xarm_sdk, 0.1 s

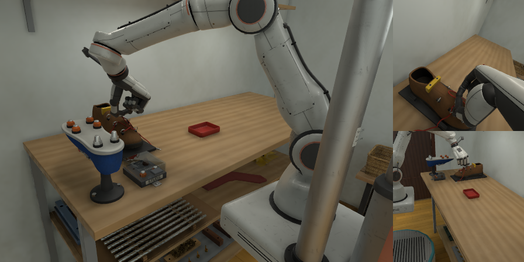R 655 270 114, 23 18 -96, 32 -94 -10, 0, tips 23 57 154, 27 73 155, 10 64 89, -15 61 79, -31 60 72. Base. Camera -253 597 445, 75 -55 -37, -58 -82 4
arm.set_servo_cartesian([654.9, 269.9, 114.4, -174.3, -16.1, 17.1])
arm.set_gripper_position(0)
arm.move_thumb(23.3, 56.8, 154.1)
arm.move_index(27.1, 73.4, 155.4)
arm.move_middle(9.5, 63.7, 89.4)
arm.move_ring(-14.7, 60.9, 79.3)
arm.move_little(-31.1, 59.5, 71.9)
base.move(0.0, 0.0, 0.0)

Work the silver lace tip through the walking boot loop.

arm.set_servo_cartesian([654.7, 272.6, 110.1, -173.6, -14.4, 18.1])
arm.set_gripper_position(1)
arm.move_thumb(25.1, 60.2, 152.5)
arm.move_index(27.8, 71.7, 154.5)
arm.move_middle(9.5, 63.1, 89.8)
arm.move_ring(-14.7, 60.8, 79.3)
arm.move_little(-30.3, 59.3, 72.4)
